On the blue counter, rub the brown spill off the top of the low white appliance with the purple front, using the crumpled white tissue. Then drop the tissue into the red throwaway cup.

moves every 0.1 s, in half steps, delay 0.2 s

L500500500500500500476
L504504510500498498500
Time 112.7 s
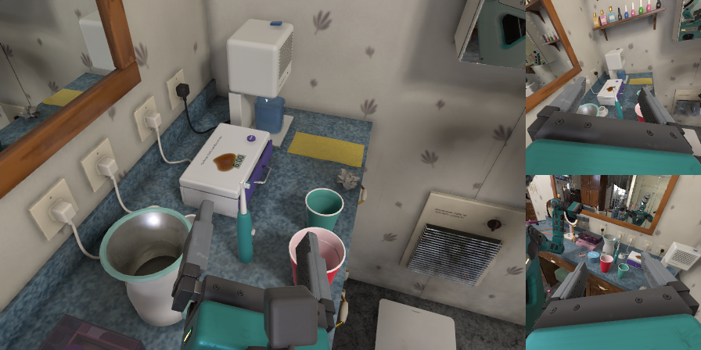C542 R626561359402514490485465592094e708620377 L502569309500507600592539498094e518637248

L510508523497496496500
L518516548495490495500
L528522570494484491500
L534528586494482487500
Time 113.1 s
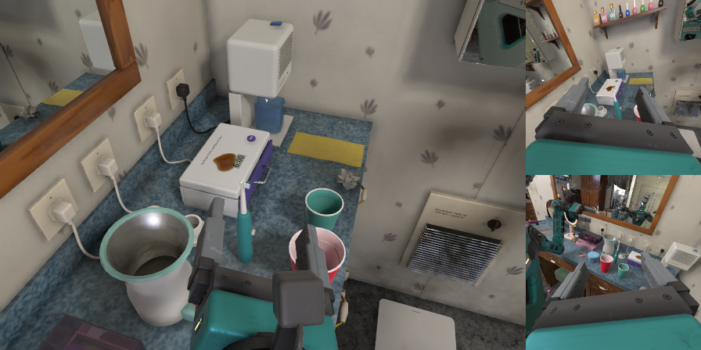C542 R626561359402514490485465592094e708620377 L504571315496509600593537501075e519638248

L537532591492482487500
L537532591492480487500
L537530591492480487500e464456516
L537532589492480487500e462454541
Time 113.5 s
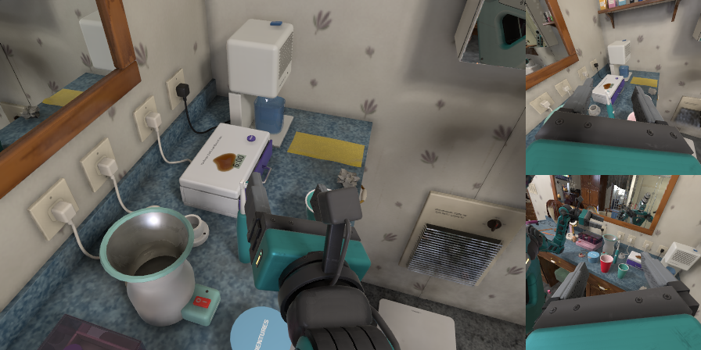C542 R626561359402514490485465592094e708620377 L513579337481517597595527514070e516634247

L536534585492480487500e475476581
L538534583492482487500e490494609
L541536587492482487500e496492610
L540540585492480487500
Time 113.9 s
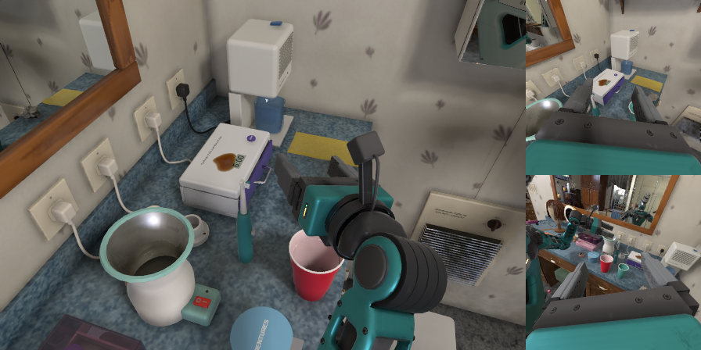C542 R626561359402515490485465592094e708620377 L522586356470526592595519526070e511628264

L544544582492480487500
L548546579492480487500e533502604
L547548577492482487500e515470581
L547550573492482487500e494434564
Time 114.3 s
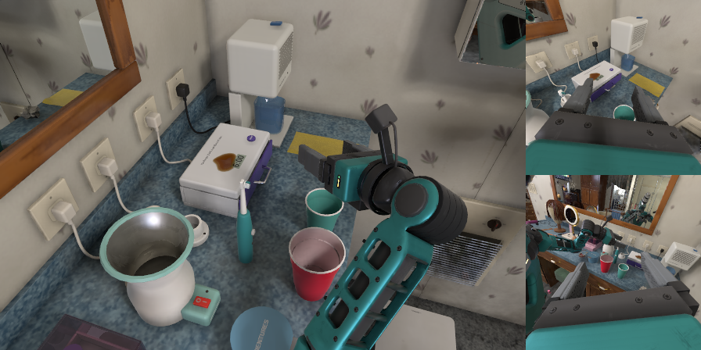C542 R626561359402515490485465592094e708620377 L532596375459535584591512539070e516628288

L546554569492480487500e496422563
L548556569492480487500e516438570
L548556571490482487500e537458577
L550558571489482486500e549472575
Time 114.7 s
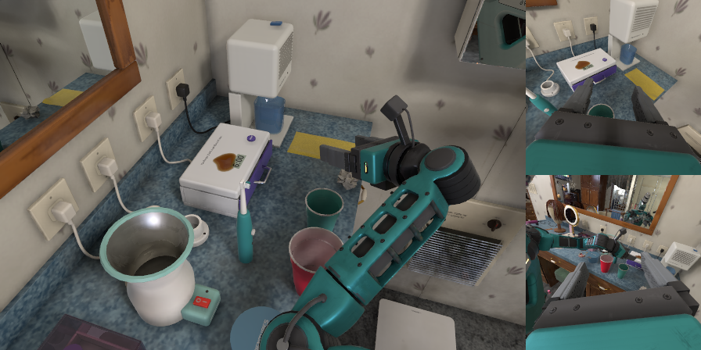C542 R626561359402514490485465592094e708620377 L541607389451543576586507551070e517614303

L552558568491482485500e554466572
L552560568491482485500e558458569
L548562569491482485500e566458566
L539568564492482487500e566464556
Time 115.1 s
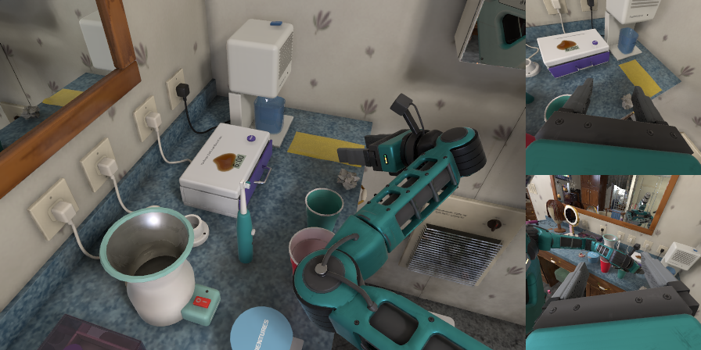C542 R626561359402514490485465592094e708620377 L553620404446553565578503563070e529606320

L526576557492486489500e560474543
L509574543494490489500e543484527
L498558525497494492500e525488516
L496536511499496496500e511496506
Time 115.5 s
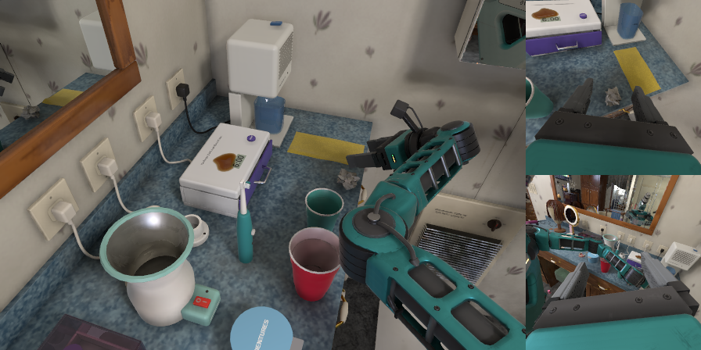C542 R626561359402514490485465592094e708620377 L558637417442560555570501572070e542600329

L496516503e502498502
hold
L500500500
hold
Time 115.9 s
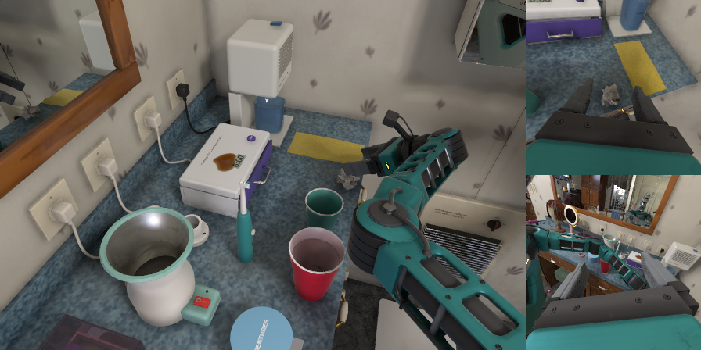C542 R626561359402514490485465592094e708620377 L557640418442561554569500573070e544599330

hold
L498504502500504498500
L497510505500510498500
L491524510500518500500
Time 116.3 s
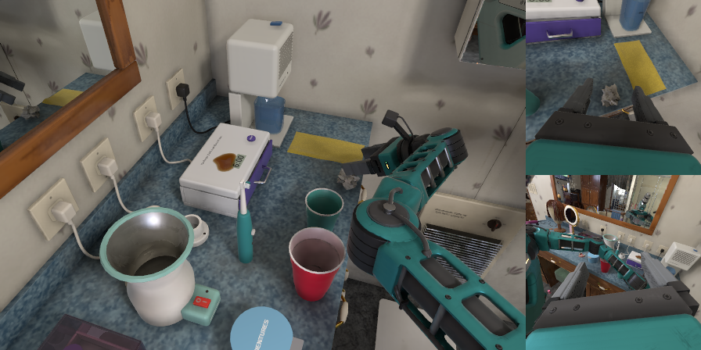C542 R626561359402514490485465592094e708620377 L557640418444562556571500571070e543599330

L488538514500522500500
L487550518500516500500
L487554518500508500500
L490544514500504500500e506510501
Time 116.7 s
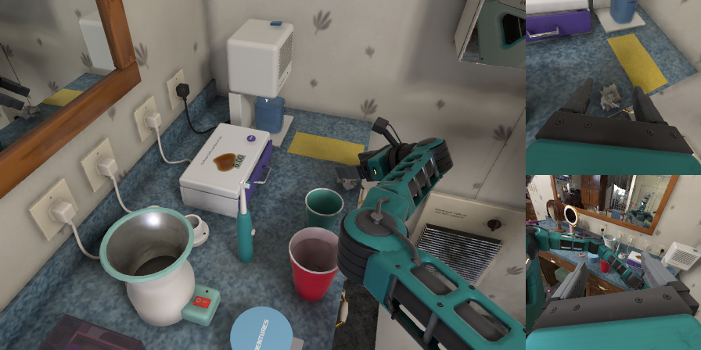C542 R626561359402514490485465592094e708620377 L555648421451562562578500562070e540603328

L493530509e507494505
L497514505e505494503
hold
hold
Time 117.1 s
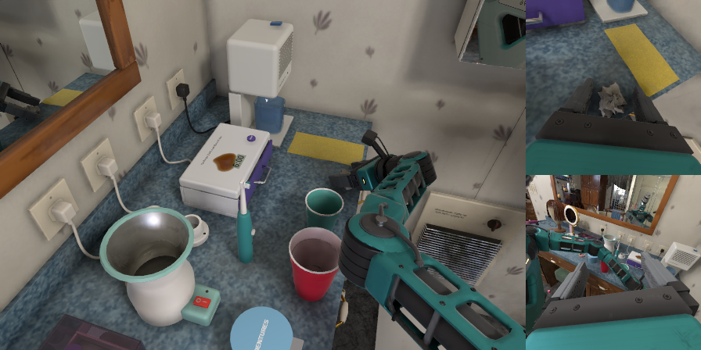C542 R626561359402514490485465592094e708620377 L553655424452562563579500561070e542604328

L498500500500500500460
L500500500500500500460
L500500500500500500460
L500500500500500500460
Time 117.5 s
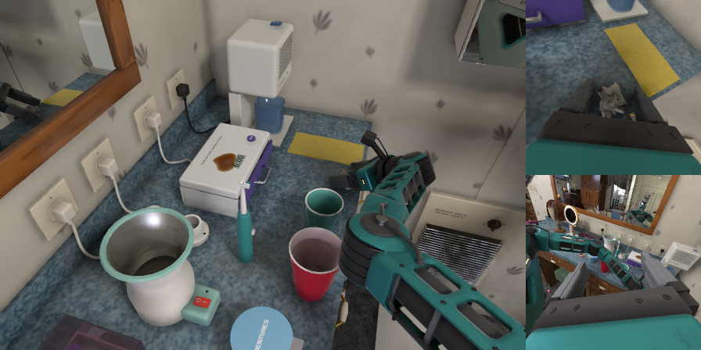C542 R626561359402514490485465592094e708620377 L553655424452562563580500561065e542604328

L500500500500500500466
hold
hold
hold
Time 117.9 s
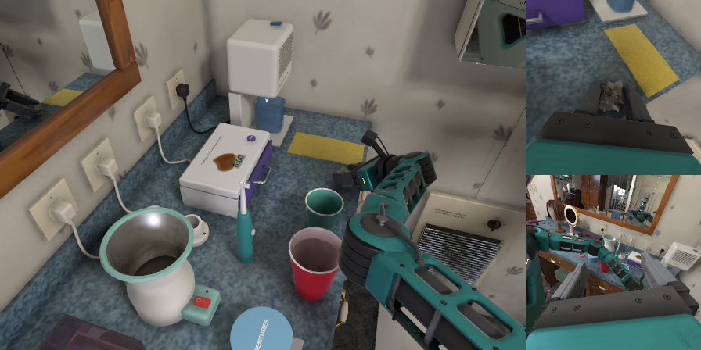C542 R626561359402514490485465592094e708620377 L553655423452561563579500561035e541604328

hold
hold
hold
L498484500
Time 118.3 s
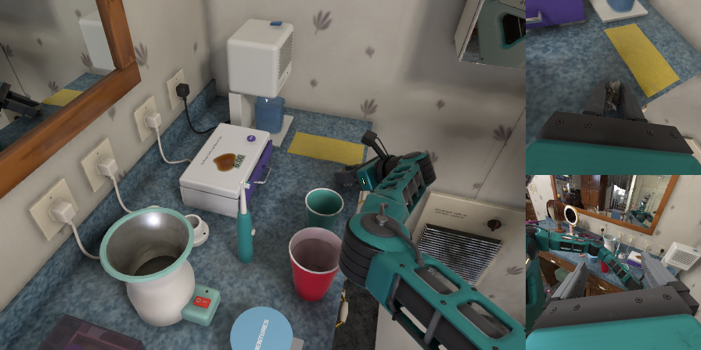C542 R626561359402514490485465592094e708620377 L553655423452561563580500561029e541604328

L494464499500500500504
L476440500
L454428502
L427436502
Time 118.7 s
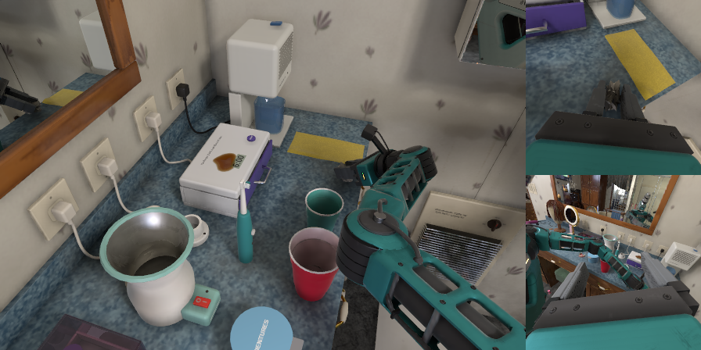C542 R626561359402514490485465592094e708620377 L551647423452561563580500561029e539600327

L409454503500498500500
L401464502
L399466503
L401468502
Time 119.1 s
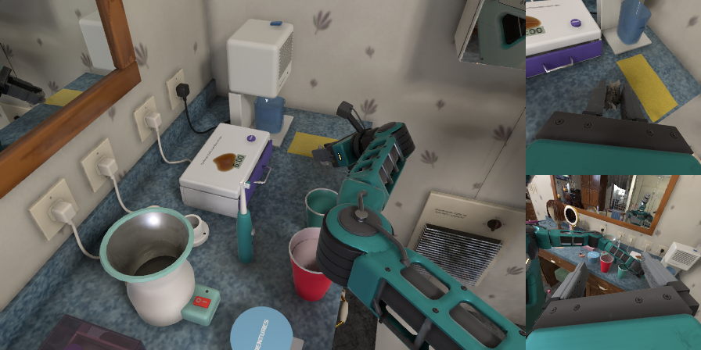C542 R626561359402514490485465592094e708620377 L532636424452561562579500561030e530594322

L399470503
L397472501
L397476501500498500500
L397482503
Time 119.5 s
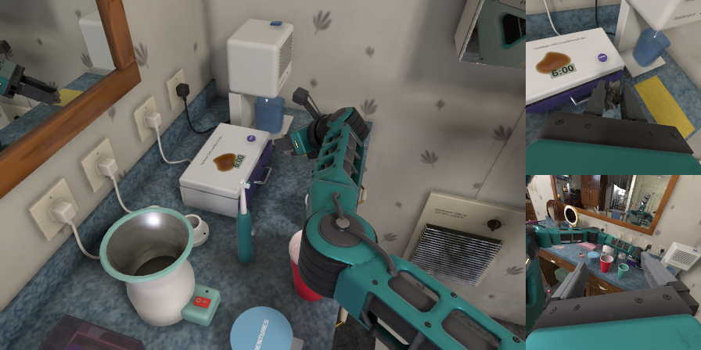C542 R626561359402514490485465592094e708620377 L507628425452562562579500562030e525592318

L401490502
L413510502
L431530501
L462538502
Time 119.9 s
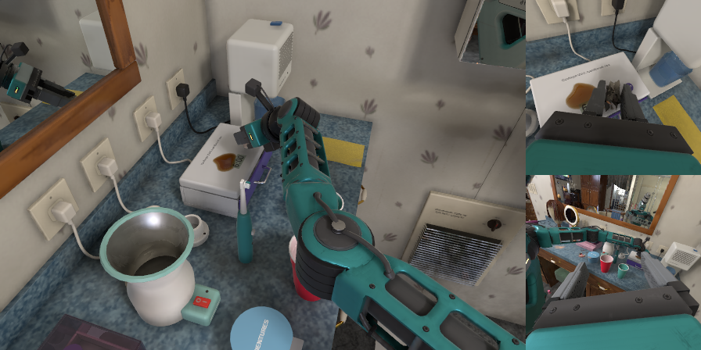C542 R626561359402514490485465592094e708620377 L488628425451562562578500562030e525592318

L486534500
L498520500
hold
hold
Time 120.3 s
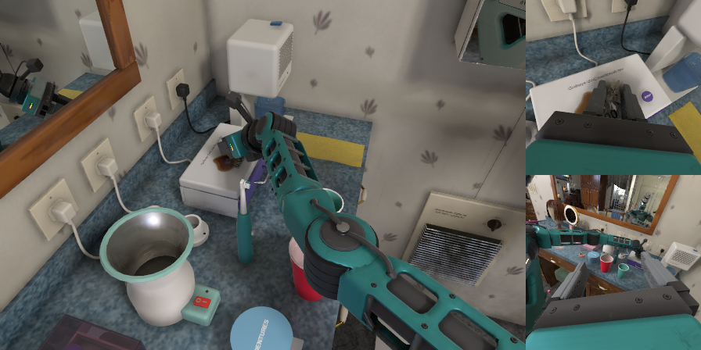C542 R626561359402514490485465592094e708620377 L483634425451561562578500562030e527596320

L492504491500492500500
L485504482500484500500
L472504468498474500500
L465504459498466500500
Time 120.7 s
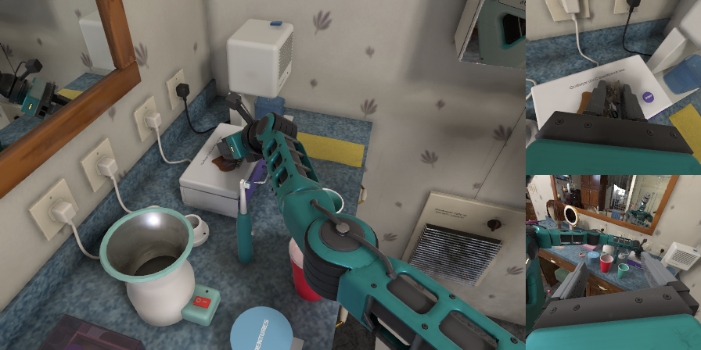C542 R626561359402514490485465592094e708620377 L481634424448561560575499566030e527595319

L460504454498464500500
L464504453500464500500
L482504450500468500500
L502504453498478500500e475488474
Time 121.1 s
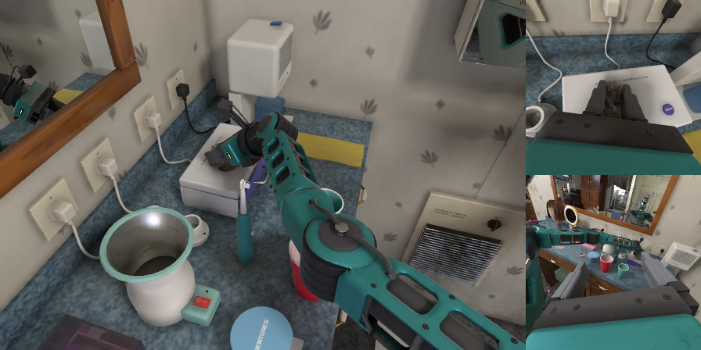C542 R626561359402514490485465592094e708620377 L474634414434561544555499583030e526595318

L525504478498500500500e474488478
L539504506498518498500
L545504529498530498500
L546504545500538498500
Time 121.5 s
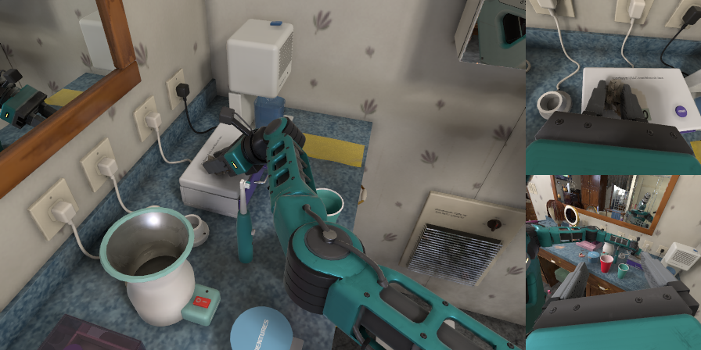C542 R626561359402514490485465592094e708620377 L478634410434561543555500584030e520593313

L542504548500540498500
L540502548500538500500
L539490542500532500500
L535472529502520500500
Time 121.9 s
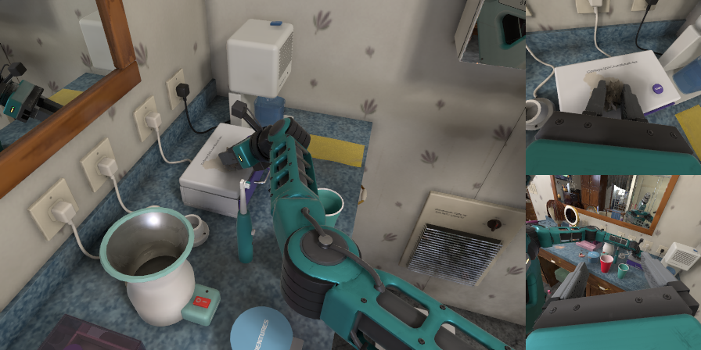C542 R626561359402514490485465592094e708620377 L486634418447562558574500567030e520593313

L532442499502500500500
L534428470500484500500
L530440463500482500500
L525466469500488500500
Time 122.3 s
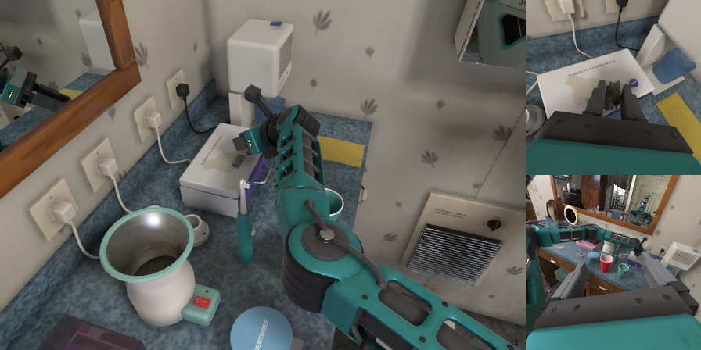C542 R626561359402514490485465592094e708620377 L495621418448561560575500566030e519588312

L513486484
hold
L498500498500498500500
hold
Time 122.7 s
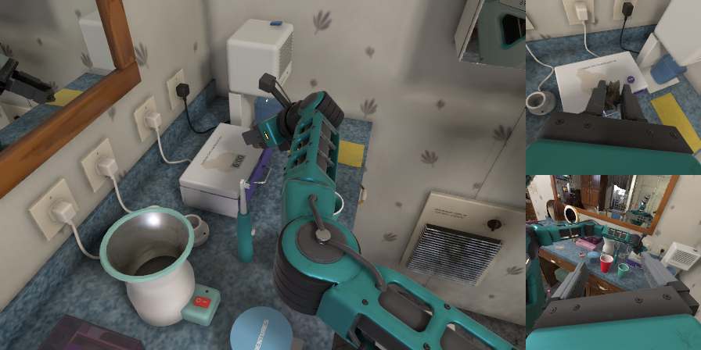C542 R626561359402514490485465592094e708620377 L498619415446561558573500569029e518586310

L500500500
L502500498
L506500487498502498500
L513500469
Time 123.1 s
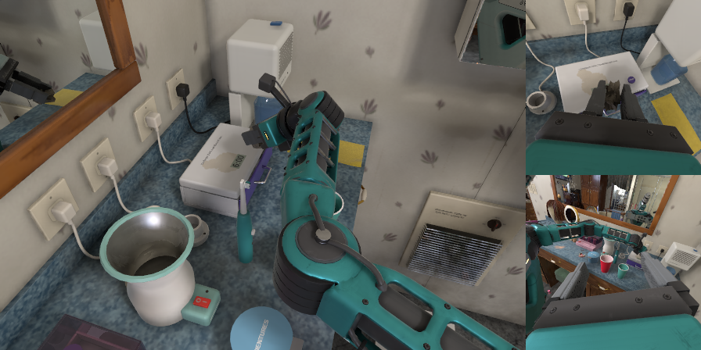C542 R626561359402514490485465592094e708620377 L498619414445561557572500569029e518586310

L525500441497506496500
L533500419495508497500e458486432
L538498409493508495500
L539500406493510495500
